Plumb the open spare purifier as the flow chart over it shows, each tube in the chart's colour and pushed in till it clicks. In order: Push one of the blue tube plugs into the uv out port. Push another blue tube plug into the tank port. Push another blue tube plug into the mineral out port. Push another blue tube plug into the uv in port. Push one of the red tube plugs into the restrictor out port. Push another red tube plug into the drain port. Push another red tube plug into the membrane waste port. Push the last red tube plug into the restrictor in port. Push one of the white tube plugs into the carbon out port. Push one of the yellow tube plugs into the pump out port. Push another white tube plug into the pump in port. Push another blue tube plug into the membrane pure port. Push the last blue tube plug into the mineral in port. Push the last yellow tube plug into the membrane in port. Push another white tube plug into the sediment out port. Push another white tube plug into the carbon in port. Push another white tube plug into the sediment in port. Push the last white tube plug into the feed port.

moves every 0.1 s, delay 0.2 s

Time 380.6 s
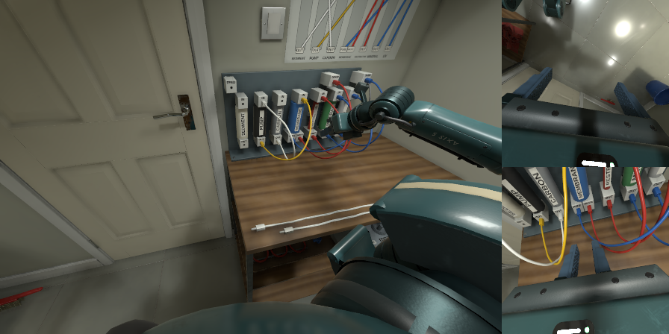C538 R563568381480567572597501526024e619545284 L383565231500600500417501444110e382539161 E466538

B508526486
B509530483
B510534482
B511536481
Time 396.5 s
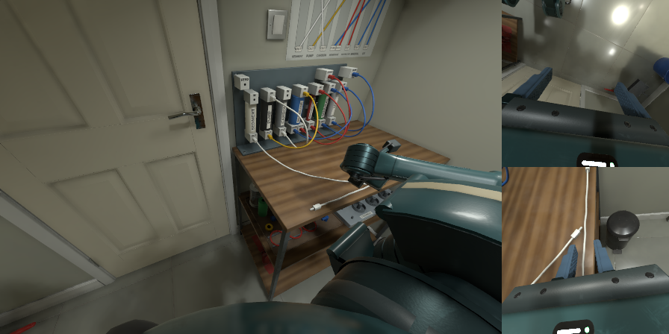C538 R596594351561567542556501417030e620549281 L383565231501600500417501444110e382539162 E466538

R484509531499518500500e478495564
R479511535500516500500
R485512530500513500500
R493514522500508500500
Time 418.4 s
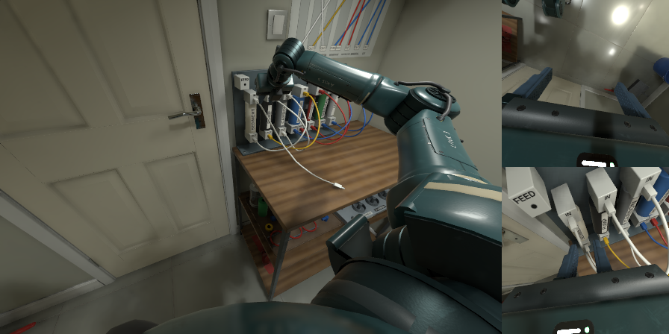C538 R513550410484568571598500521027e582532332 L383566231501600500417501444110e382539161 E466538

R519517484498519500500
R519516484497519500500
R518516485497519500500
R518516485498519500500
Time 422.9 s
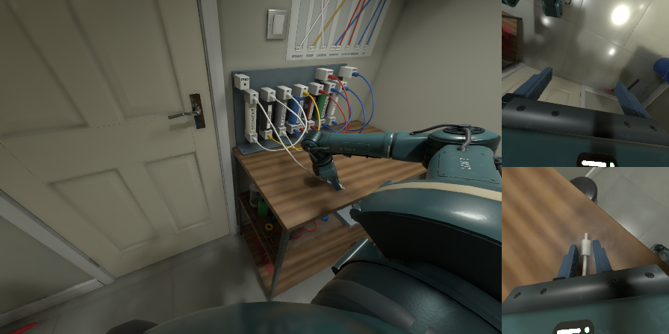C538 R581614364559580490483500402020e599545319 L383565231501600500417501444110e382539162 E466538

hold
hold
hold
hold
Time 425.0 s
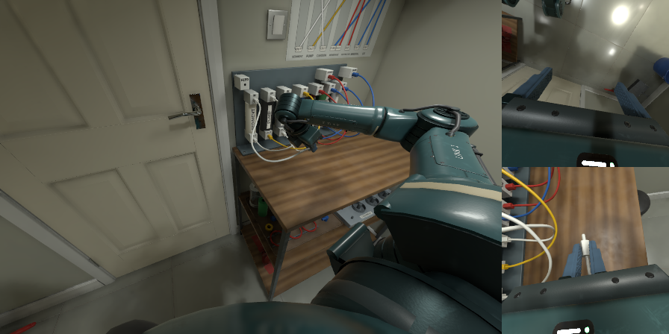C538 R552579378554575537557500418015e591539327 L383566231501600500417501444110e382539161 E466538

R475478512501480499500
R475478513502480498500
R475479513502481499500
R475478513502481499500
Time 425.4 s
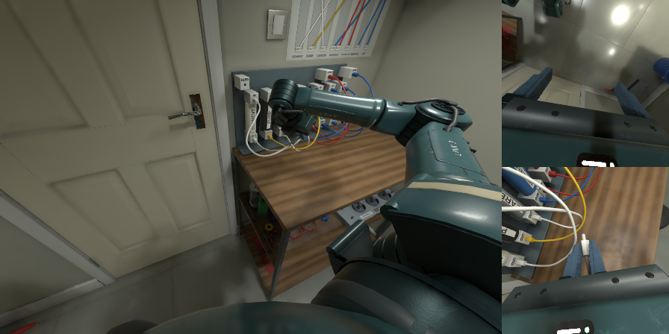C538 R541570384543573553578500437015e588537329 L383566231501600500417501444110e382539161 E466538

R476479512502481499500
R475478512502481500500
R475478513502481500500
R475479513502481500500e497493501
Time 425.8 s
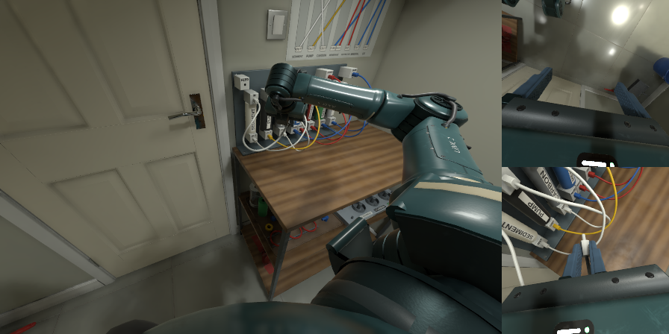C538 R530560389527571565592499462015e586535330 L383566231501600500417501444110e382539162 E466538

R475479513503481500500e496492501
R475479512503481500500
R475479513502481500500
R475479514502481500500
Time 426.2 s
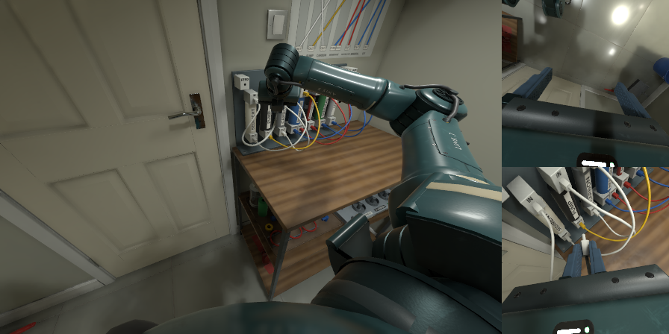C538 R519551395508569572599500489015e584532331 L383565231501600500417501444110e382539162 E466538

R475479514502481500500
R474480514503480501500
R475481515503481501500
R476484517502482501500
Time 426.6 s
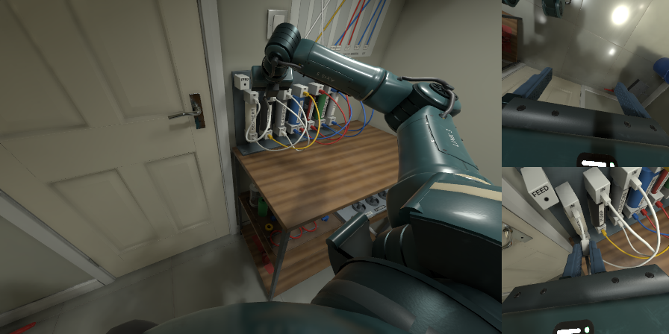C538 R508542400487567573598499518015e581530332 L383565231501600500417501444110e382539162 E466538

R479493524501486501500
R483502529501492500500
R488504526501497500500
R492502518e488496504
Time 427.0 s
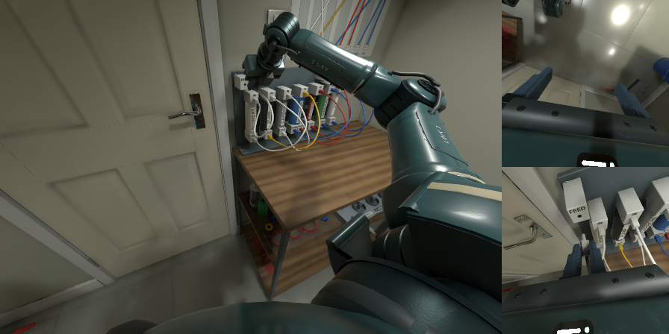C538 R498537411469565569591500541015e574529335 L383565231501600500417501444110e382539162 E466538

R496500509
hold
hold
hold
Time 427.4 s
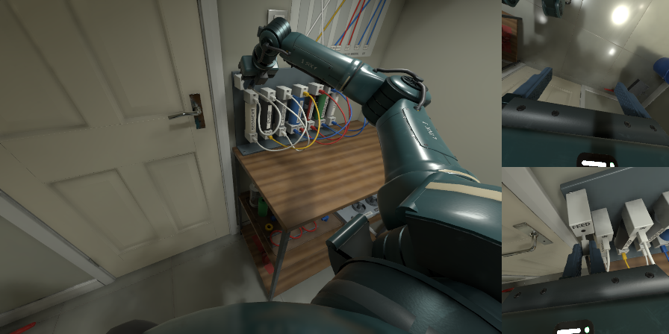C538 R495538416469565570591500541015e570528337 L383565231501600500417501444110e382539162 E466538

hold
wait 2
R501501501
R500501503
R499500506
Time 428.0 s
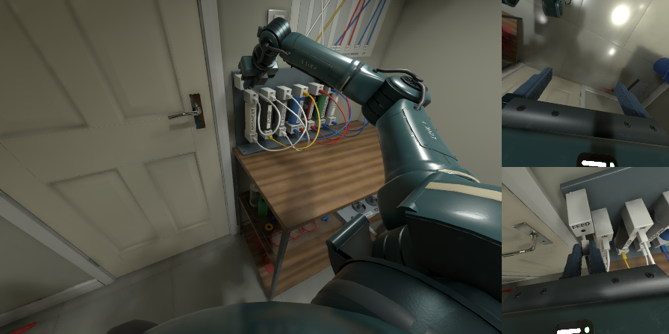C538 R496538416469565570591500541015e570528337 L383565231501600500417501444110e382539162 E466538

R497500507
R496500508501499501500
R495500508
R495500509
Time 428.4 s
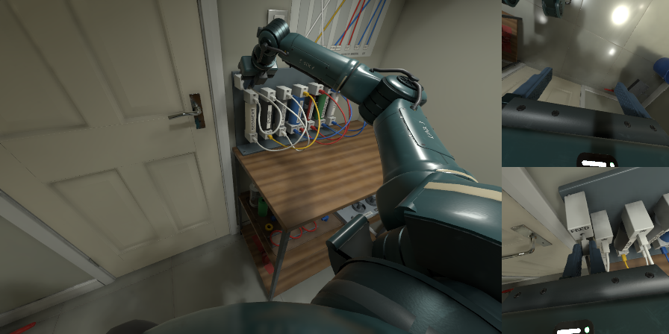C538 R495538418469565569591500541015e569528338 L383565231500600500417501444110e382539162 E466538

hold
hold
hold
R498500503502500501500
R501500497
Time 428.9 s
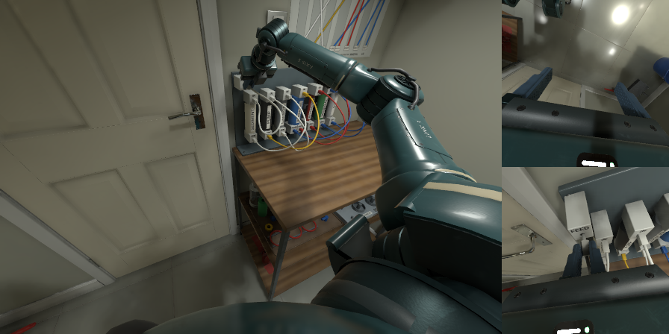C538 R495538419469566569591500541015e568528338 L383565231500600501417501444110e382539162 E466538

R501500495
R503500494500500500500
R502499496
hold
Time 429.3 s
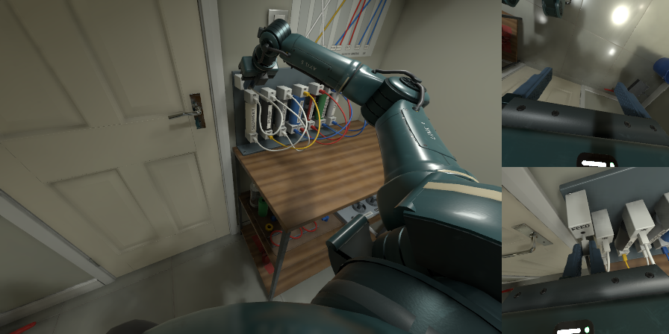C538 R496538416468564570591500541015e570528337 L383565231501600500417501444110e382539162 E466538

hold
hold
hold
R499499500
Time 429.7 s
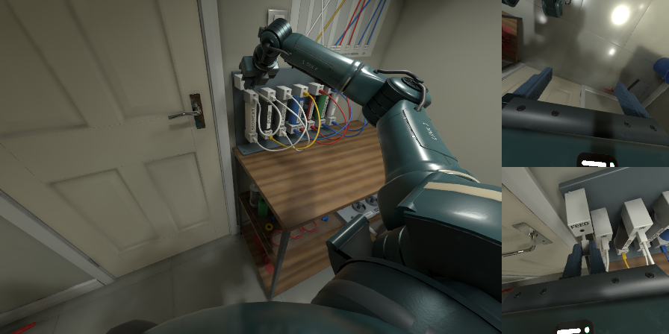C538 R496538416468565569591500541015e571528336 L383565231501600500417501444110e382539162 E466538

R499498501
R499498502
R498499504
R498500505
R497501506
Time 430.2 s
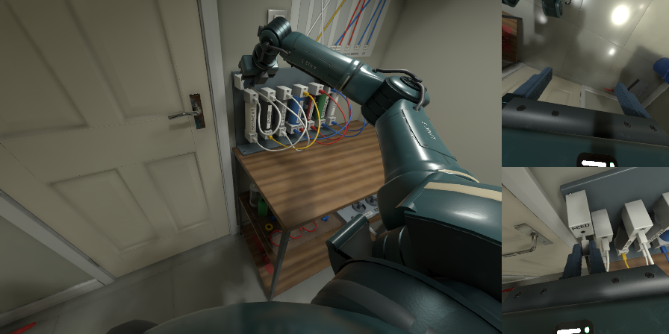C538 R496538417468565569591500541015e570528337 L383565231501600500417501444110e382539162 E466538

R496500507501500500500
R496500507
hold
R498499505
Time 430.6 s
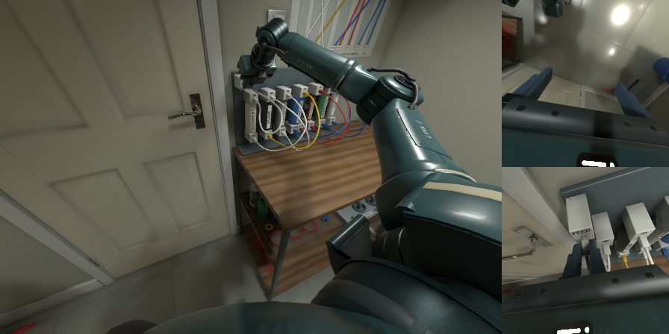C538 R494538419469565569591500541015e567528338 L383565231500600500417501444110e382539162 E466538

hold
hold
R496500508502500501500
R494500511
R494500511502500501500
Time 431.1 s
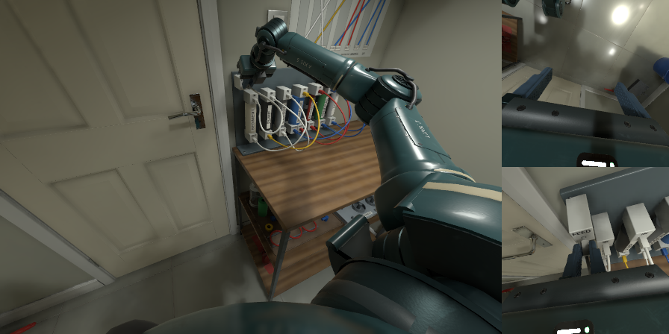C538 R494538419469565569591500541015e567528338 L383565231501600500417501444110e382539162 E466538

R494500513
R494500513
R494500514
R494500514503500502500
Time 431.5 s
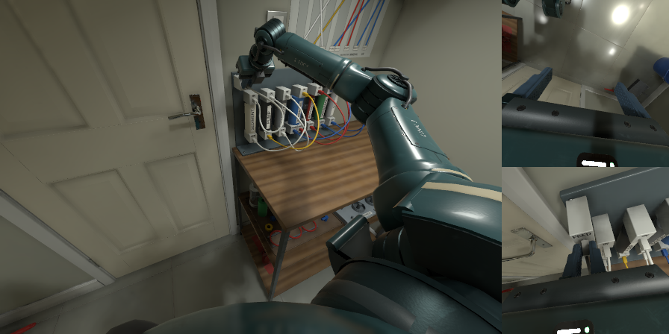C538 R493538421469566569591500541015e564527339 L383565231500600501417501444110e382539162 E466538

R493500514
R494499512502500501500
R494499512501500501500
R494499513
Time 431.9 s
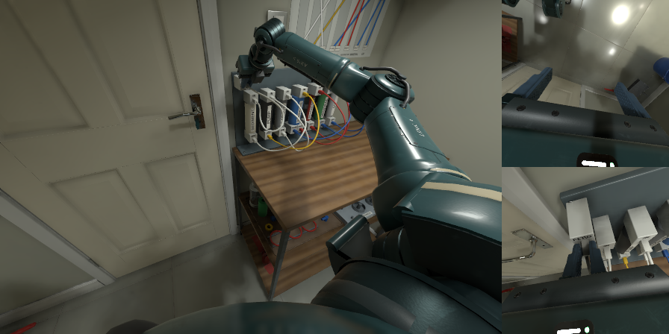C538 R493538422469566568591500541015e563527339 L383565231500600501417501444110e382539162 E466538

R494499513502500500500
hold
hold
R497499505504501502500
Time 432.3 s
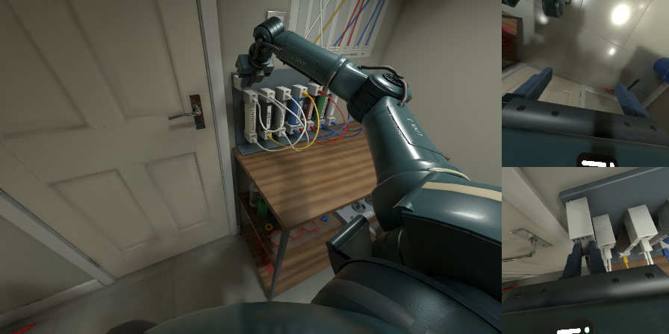C538 R493538422470568566591500542015e562527340 L383565231500600501417501444110e382539162 E466538

R500500498506501503500
R500500497
R500499497
hold
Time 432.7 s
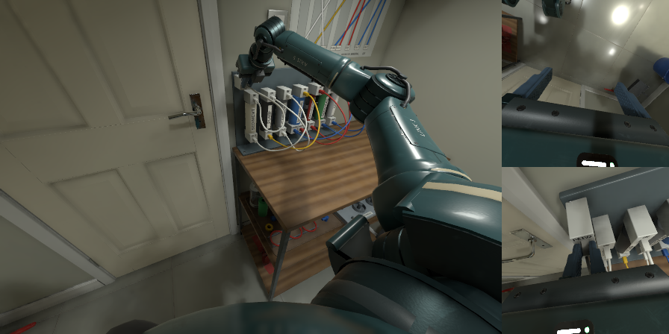C538 R494538421469565569591500541015e565527338 L383565231501600500417501444110e382539161 E466538

hold
R500499498500499500526
R501498498
R503493494
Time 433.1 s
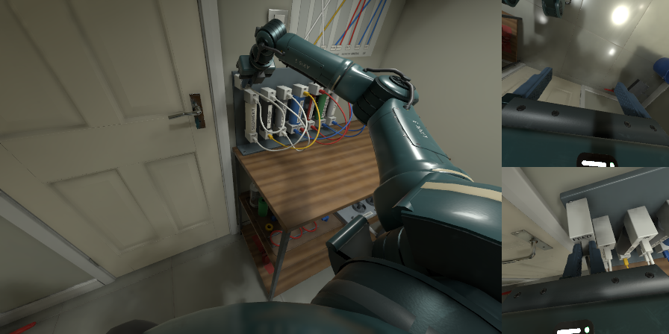C538 R494538421468564570591500541021e566528338 L383565231501600500417501444110e382539161 E466538

R506488488
R512486478
R519490472500498500500
R529503472499496500500
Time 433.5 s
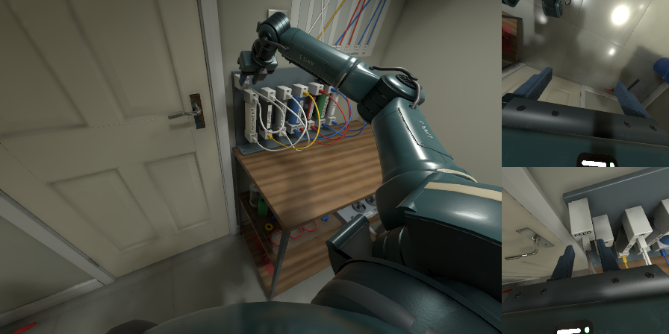C538 R495534417468564570591500542040e568527337 L383565231501600500417501444110e382539161 E466538

R538514476499494499500
R542521480499493499500
R543522481499493500500
R542522482499493500500
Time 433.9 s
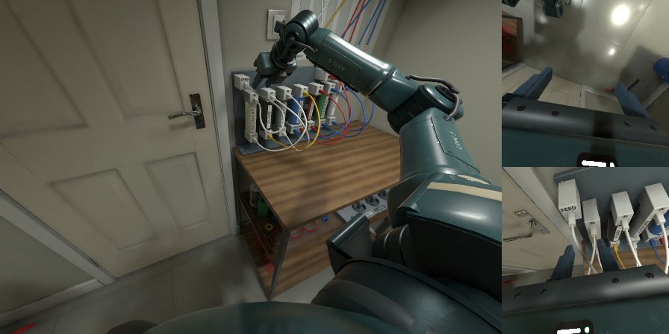C538 R511538405463565567588500548040e587533329 L383565231501600500417501444110e382539162 E466538

R543523482499493499500
R542523483499493499500
R542523483499494500500
R543523483499494500500
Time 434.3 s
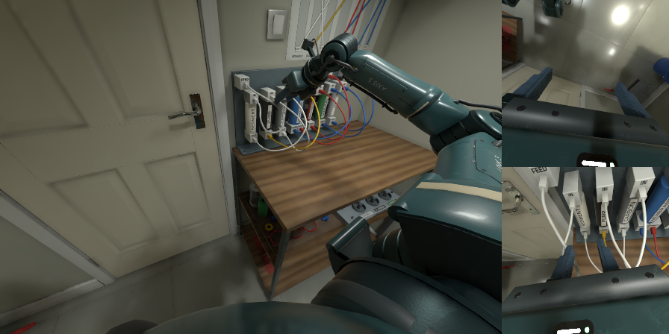C538 R529547397457566562582500557040e603540315 L383565231501600500417501444110e382539162 E466538

R543524483499493499500e522513463
R542524484499493499500e518514465
R541523485499493499500
R537520486500494499500
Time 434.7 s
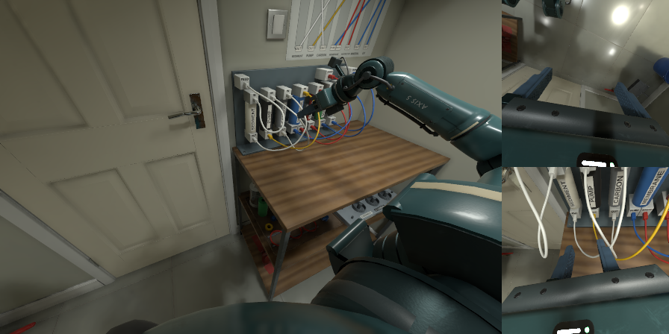C538 R545556391452567558577500564040e612543303 L383565231501600500417501444110e382539162 E466538

R533519488500495499500
R526515491
R519511493499498500500
R510505496
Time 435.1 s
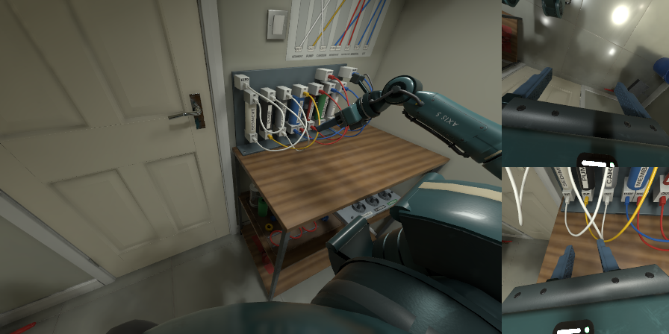C538 R561565385448567553572500570040e617548290 L383566231501600500417501444110e382539162 E466538

hold
R501500500
hold
R500500500
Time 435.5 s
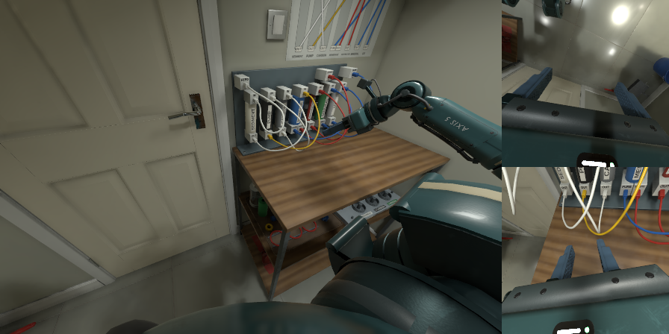C538 R565567384448567552571500571040e618549287 L383566231501600500417501444110e382539161 E466538

hold
hold
hold
hold
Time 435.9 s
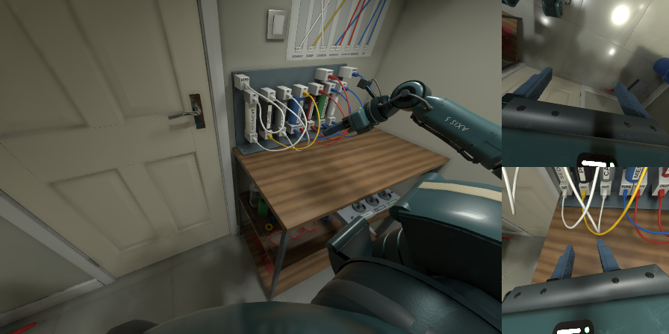C538 R565567384448567552571500571040e618549287 L383566231501600500417501444110e382539162 E466538

hold
hold
hold
hold
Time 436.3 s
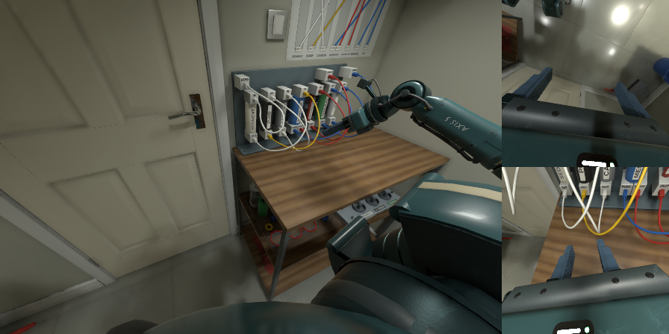C538 R565567384448567552571500571040e618549287 L383566231501600500417501444110e382539162 E466538

done
